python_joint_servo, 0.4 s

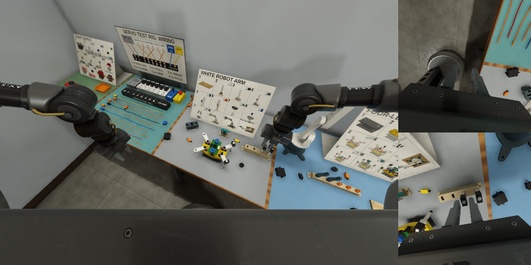R joints 97 47 -122 115 -64 -6 1, 447 -333 906, 0 0 -100, -44 -90 -1, 21. L joints 106 49 -127 133 -64 -8 -130, 377 325 945, -1 0 -100, 88 -47 0, 32. Torso joints 792. Base. Head 0 55. Camera 122 0 1478, 57 0 -82, 0 -100 0
right.servo_j([1.694, 0.818, -2.122, 2.000, -1.109, -0.108, 0.017])
right.gripper.move(0.021)
left.servo_j([1.853, 0.858, -2.220, 2.315, -1.122, -0.139, -2.270])
left.gripper.move(0.032)
torso.move(0.792)
base.move(0.000, 0.000, 0.000)
head.move(0.001, 0.959)

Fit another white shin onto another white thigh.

right.servo_j([1.647, 0.804, -2.125, 1.969, -1.080, -0.138, -0.009])
left.servo_j([1.854, 0.859, -2.220, 2.317, -1.122, -0.140, -2.269])
